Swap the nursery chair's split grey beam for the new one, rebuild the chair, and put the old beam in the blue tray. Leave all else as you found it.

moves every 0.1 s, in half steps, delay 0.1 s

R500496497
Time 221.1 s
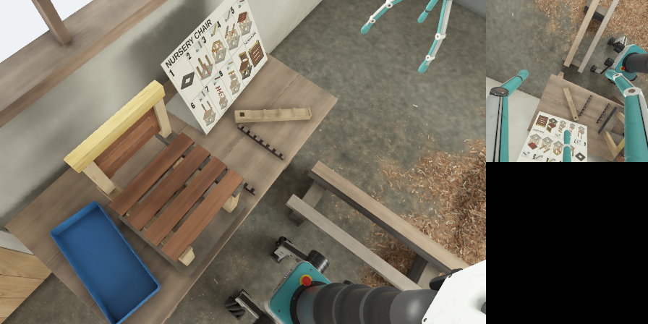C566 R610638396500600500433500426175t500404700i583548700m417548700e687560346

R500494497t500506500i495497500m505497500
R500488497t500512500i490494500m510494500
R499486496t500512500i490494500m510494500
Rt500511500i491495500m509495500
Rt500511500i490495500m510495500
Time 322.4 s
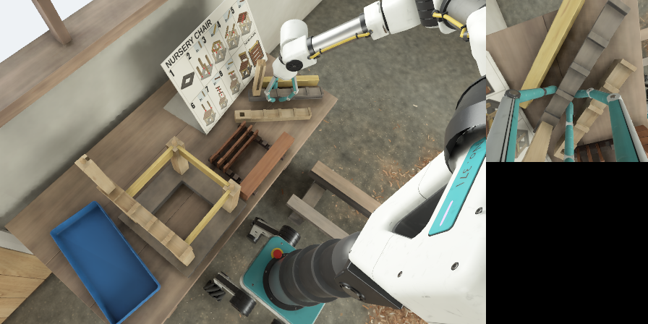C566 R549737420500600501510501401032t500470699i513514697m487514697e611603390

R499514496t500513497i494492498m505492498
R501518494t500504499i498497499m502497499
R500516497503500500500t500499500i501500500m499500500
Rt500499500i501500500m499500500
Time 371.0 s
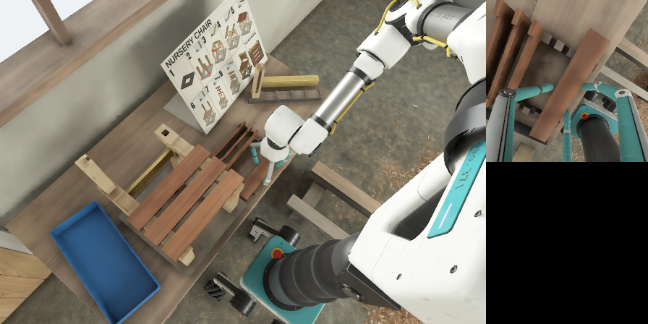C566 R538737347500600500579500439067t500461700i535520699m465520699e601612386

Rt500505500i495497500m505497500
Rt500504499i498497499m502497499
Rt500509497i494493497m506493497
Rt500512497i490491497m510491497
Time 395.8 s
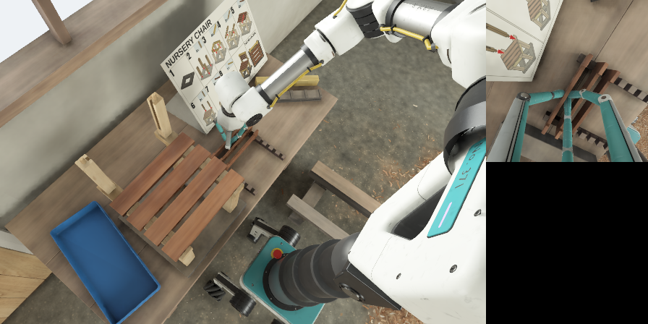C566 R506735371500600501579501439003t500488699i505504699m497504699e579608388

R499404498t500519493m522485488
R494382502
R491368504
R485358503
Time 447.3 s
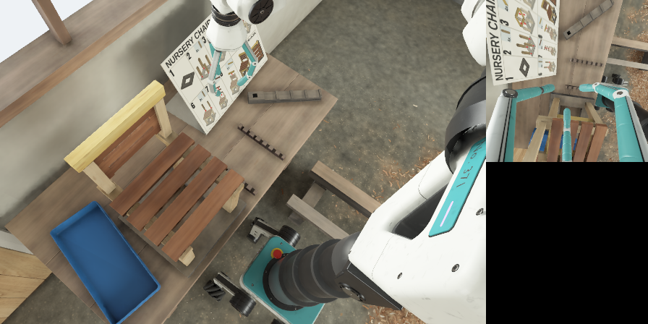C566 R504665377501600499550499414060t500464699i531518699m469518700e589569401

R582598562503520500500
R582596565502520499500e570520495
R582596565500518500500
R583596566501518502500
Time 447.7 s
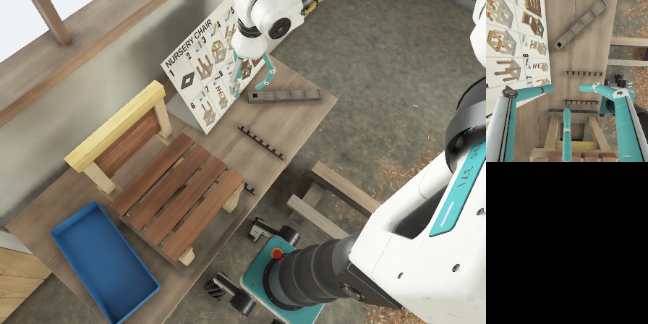C566 R516680387501600500541499409060t500464699i531518699m469518700e598573401

R585596565501518502500
R585596565501520502500
R583594566501520502500
R583594566502520499500
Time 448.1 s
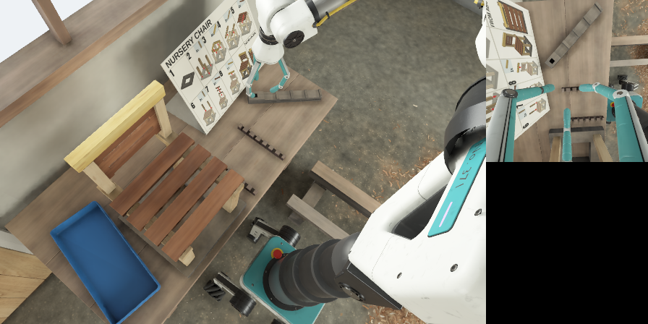C566 R531698399501600499530499405060t500464699i531518699m469518700e609577399

R585594565502518499500
R585594565503518500500
R585596565501518502500
R582594565501518502500e503526493
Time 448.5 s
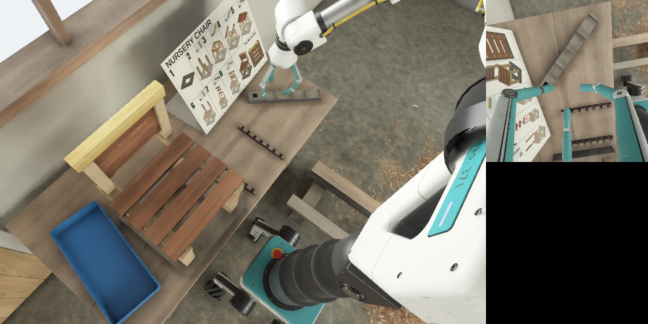C566 R543712409501600500521499402060t500464699i531518699m469518700e612580397

R577590561501516502500
R566584552503514500500
R547570535
R528554519
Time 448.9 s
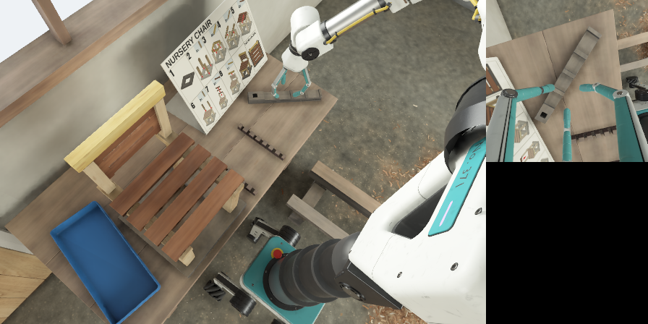C566 R557729420501600499511499401060t500464699i531518699m469518700e612586396

R513530508
hold
hold
R500498497500500500500
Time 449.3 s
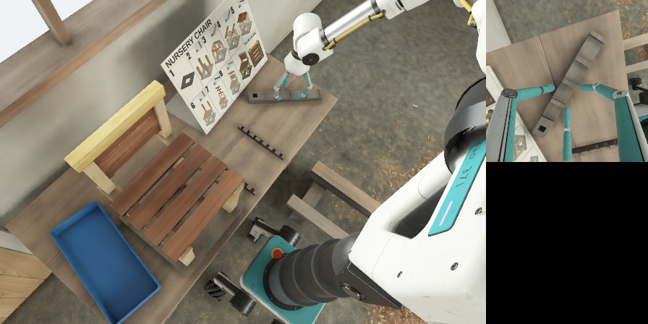C566 R558733421500600500511500401060t500464699i531518699m469518700e610589396

hold
hold
hold
R500512497
R498526497
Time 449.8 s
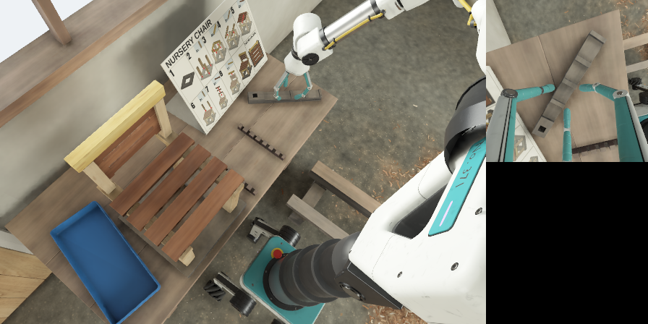C566 R558734422500600500511500401060t500464699i531518699m469518700e610589396

R498538497
R497538495501500502500
R498526497
hold
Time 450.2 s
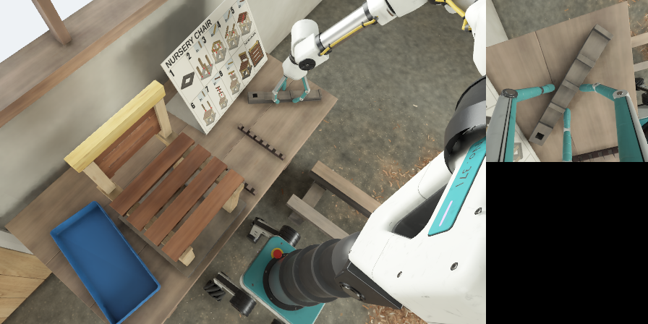C566 R558740421500600500511500401060t500464699i531518699m469518700e607593395

R500502497
Rt500502500i498498500m503498500
Rt500508500i493496500m507496500
Rt500512500i490494500m511494500
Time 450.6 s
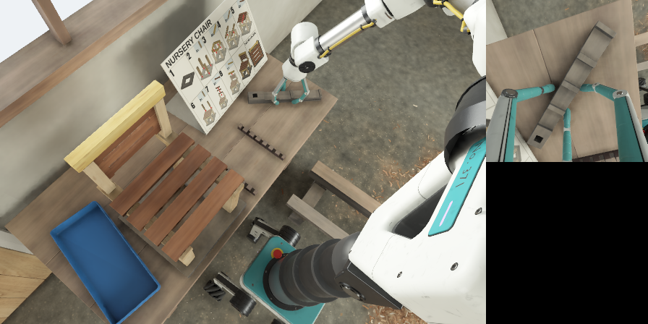C566 R558741421500600500511500401057t500465699i530517699m470517700e606594395

Rt500512500i490494500m510494500
Rt500502499i498498499m502497499
Rt500506497i496494497m504494497
Rt500511496i491491495m509490495
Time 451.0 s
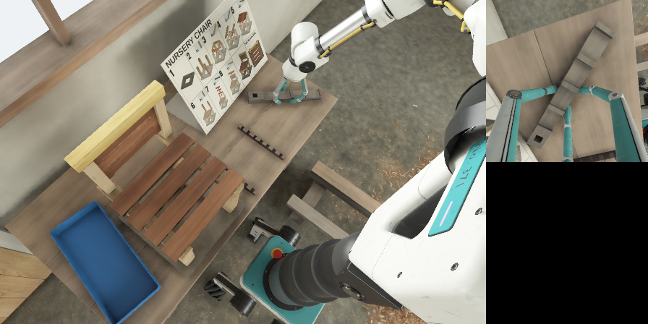C566 R558741421500600500511500401044t500470700i523515700m477515700e606594395

Ri492492497m508491497
Rt500514497i493491498m508491498
Rt500512498i495491499m506491498
hold
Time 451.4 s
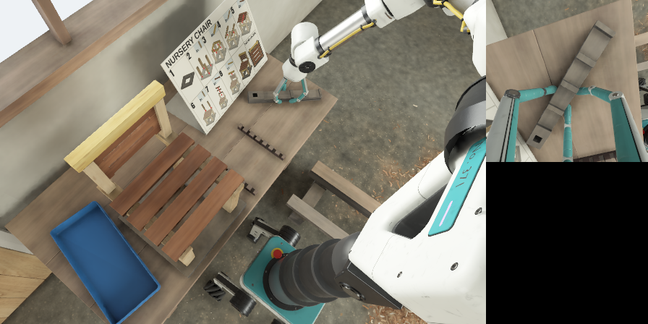C566 R558741421500600500511500401040t500470699i520514698m480514699e606594395

hold
Ri496490498m505490498
hold
R499494498
Rt500513497i491493497m509493497
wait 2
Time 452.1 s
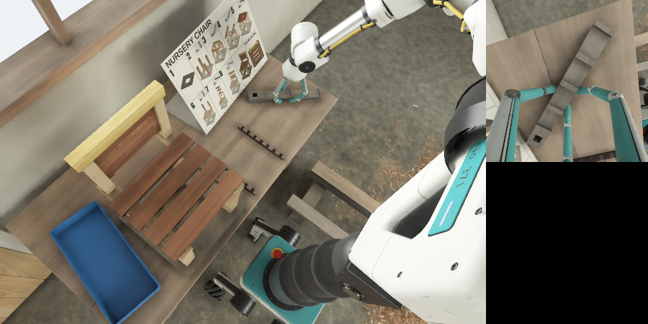C566 R558741421500600500511500401038t500469699i519514698m482513698e606594395

hold
R502476496t500515496i493490497m507490497
R505454494t500517496i492489496m509488496
R521430488i491488496
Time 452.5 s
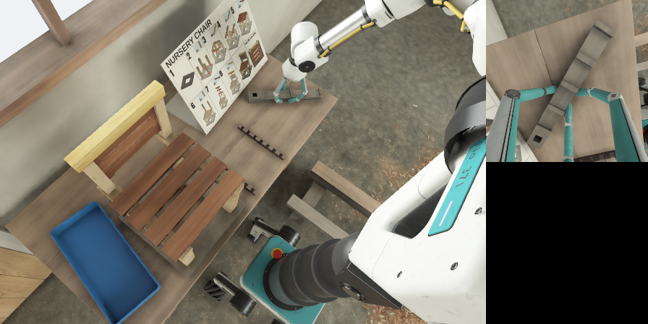C566 R558740421500600500511500401036t500470699i517514698m483514698e607593395

R538414481m508487496
R556404475i492488497
R568400472i490490496m511490496
R571406469
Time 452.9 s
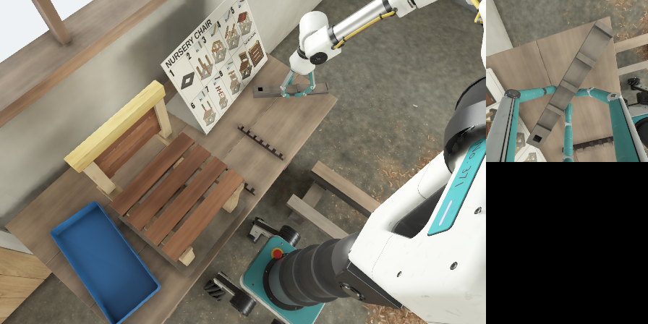C566 R564726419500600501511501401035t500470699i516513697m484513698e622582394

R567416470
R555432474i494490497m505489497
R544448479i496489498m502489498
R527466486
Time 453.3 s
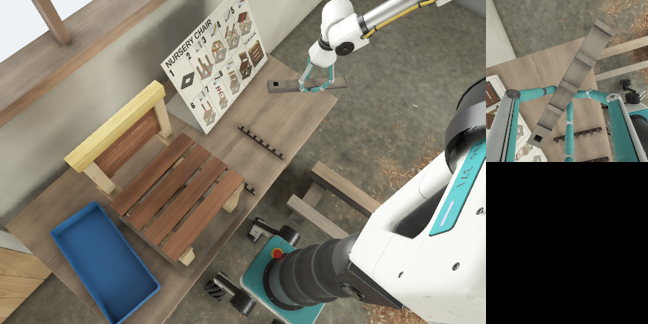C566 R574714415500600501511501401031t500470699i512513696m489513697e633574391

hold
Ri497488497m502488497
hold
hold
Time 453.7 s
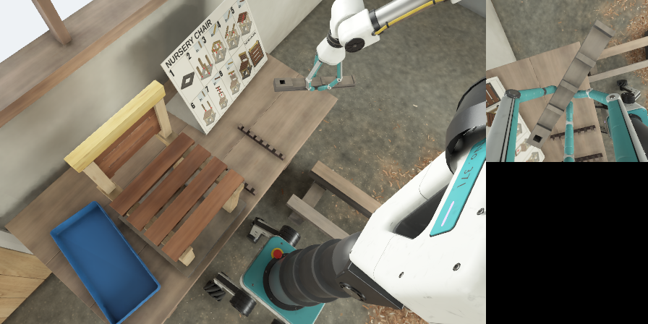C566 R577710414500600500511500401031t500469699i512513697m488513697e637572389

Ri495491497m506491497 B501504503
B502514513
B503529526
B504543537
